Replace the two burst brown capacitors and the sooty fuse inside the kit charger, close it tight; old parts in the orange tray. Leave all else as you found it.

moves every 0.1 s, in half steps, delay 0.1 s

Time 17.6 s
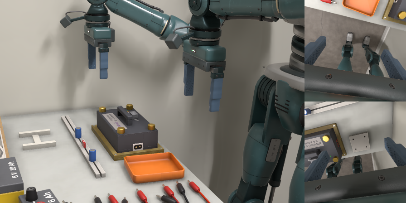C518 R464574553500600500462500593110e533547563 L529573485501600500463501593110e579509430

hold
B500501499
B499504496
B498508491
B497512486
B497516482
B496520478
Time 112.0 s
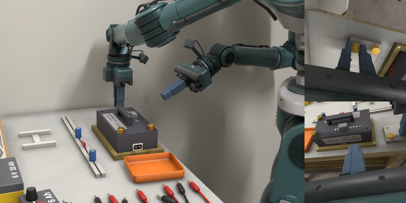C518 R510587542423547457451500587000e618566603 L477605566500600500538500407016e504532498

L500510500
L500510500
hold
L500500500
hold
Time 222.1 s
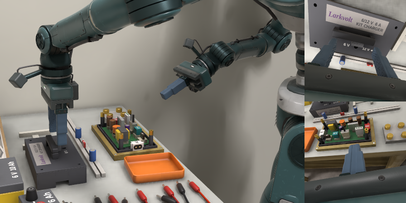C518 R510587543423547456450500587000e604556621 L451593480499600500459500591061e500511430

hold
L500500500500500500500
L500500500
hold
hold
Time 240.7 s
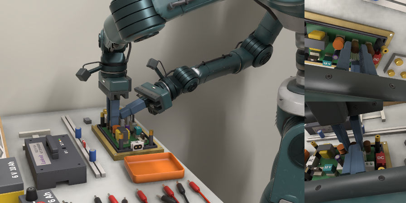C518 R482596525420534450447500585000e584564599 L477601522500600500462500593018e494521453

R503528503
R503530505
hold
hold
hold
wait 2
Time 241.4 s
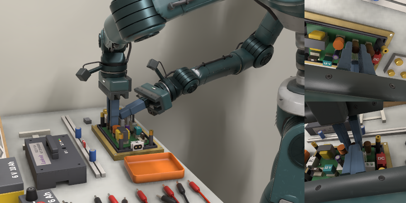C518 R482596525420532449447500584000e584564598 L477601521500600500462500593014e494521453

R503532505 L499494502
R503534505 L499488502
L499482502
L499480502
hold
L498500499
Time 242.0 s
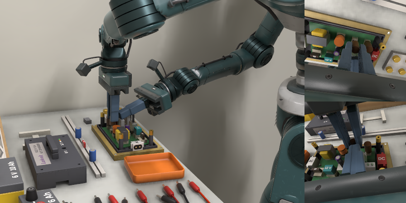C518 R482596525420532449446500584000e584564598 L477597522499600500462499593014e494520452

hold
hold
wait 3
L497504500
hold
hold
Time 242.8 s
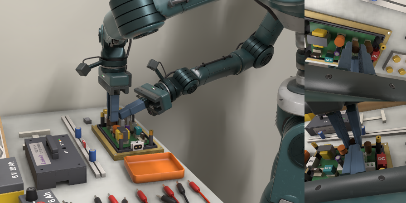C518 R482596525420532449446500584000e584564598 L477598521500600500462500593014e494520452

hold
R505530507 L499484502
R505526507 L498468499
R505520507 L498456496
R503516505 L501454493
R503512505 L508464481
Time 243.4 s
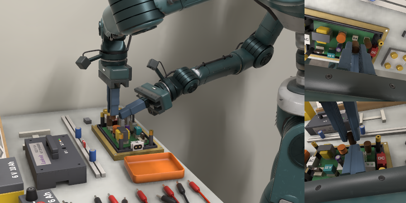C518 R482596525420533450447500585000e584564599 L477591521500600500462499593014e493517450

R502508504 L516480466
R502502504 L528494442
R500498503 L539500423
R502494501 L545502410
R500490500 L547502404
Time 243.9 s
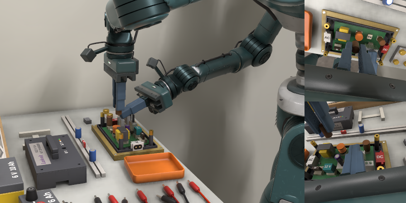C518 R482596526421536450447500585000e583563600 L484587507500600500462499593014e499513433

R502490501 L549502402
R503490503 L549502405
R507494504 L548502407
R509496505 L545502413
R509498508 L538508427
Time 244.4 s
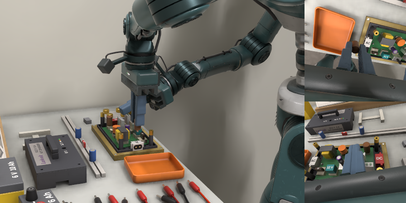C518 R483593526421536450447500585000e584563602 L497587482500600500462499593014e514507411

R508498506 L527516447
R509500505 L515524470
R509500505 L507526485
R505500504 L502518494
hold
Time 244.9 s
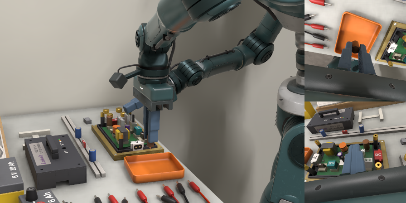C518 R486593528421536451447500585000e586563603 L502592472500600500462500593014e520505406

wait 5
R500502500 L502498501
hold
L500500500
hold
L500502500
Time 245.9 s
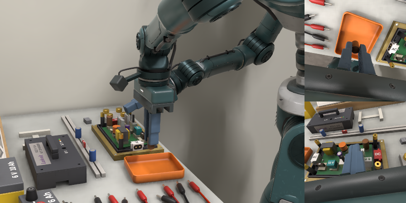C518 R485593528421536451447500585000e586563603 L502592472500600500462500593014e520505406

L500514500
L500528500
L500536500
L500538500
L500536500
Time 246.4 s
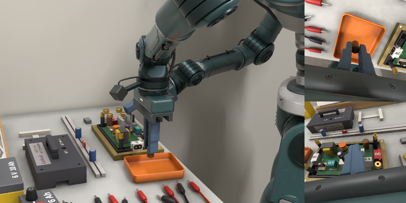C518 R485593528421536451447500585000e586563603 L502599472500600500462500593014e518508408

L500530500500500500513
L500518500
hold
hold
hold
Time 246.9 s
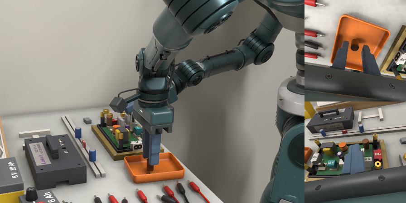C518 R485593528421536451447500585000e586563603 L502603472500600500462500593027e517510409

hold
L499488502
L496476502
L486472504
L474478506
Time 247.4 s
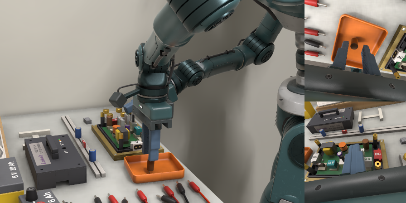C518 R486593528421536451447500585000e586563603 L501599472500600500462500593027e518509408

L453488512
L434494520e470502527
R500500500 L417494527
L409494527
L411494527
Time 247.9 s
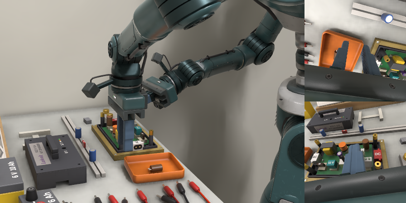C518 R486593528421536451447500585000e586563603 L483597478500600500462500593027e510510416

L418494525
L438496518
L458498512
L481500504
hold
